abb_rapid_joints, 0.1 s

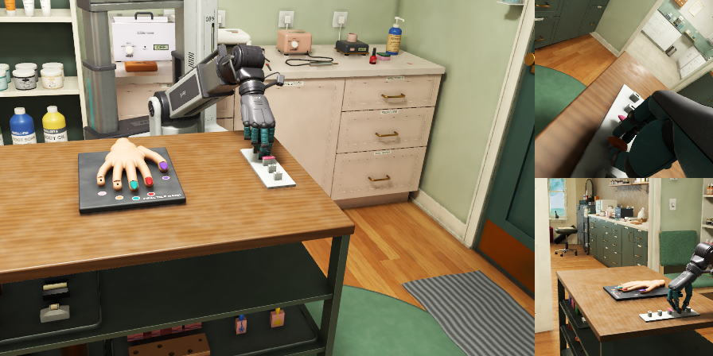R joints 9 119 82 -7 -82 11, 646 -100 33, 1 0 -100, 93 -36 1, 13, tips 15 33 122, 24 60 122, 7 62 123, -8 31 78, -18 32 70. Torso joints 300. Camera 1547 -851 524, -68 59 -44, 63 78 6
MoveAbsJ [8.7,119.0,82.4,-7.4,-82.3,11.3], vmax, fine, tool0;
g_MoveTo 13.2;
Set_thumb [15.1,32.9,122.4];
Set_index [24.2,59.9,122.4];
Set_middle [6.6,62.3,123.0];
Set_ring [-8.4,31.1,78.4];
Set_little [-18.2,32.1,70.2];
Set_torso [299.7];

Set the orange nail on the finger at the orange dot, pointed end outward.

g_MoveTo 0.0;
Set_thumb [16.1,42.9,119.4];
Set_index [23.2,58.9,122.4];
Set_middle [5.6,56.3,122.0];
Set_ring [-8.4,30.1,75.4];
Set_little [-17.2,32.1,68.2];
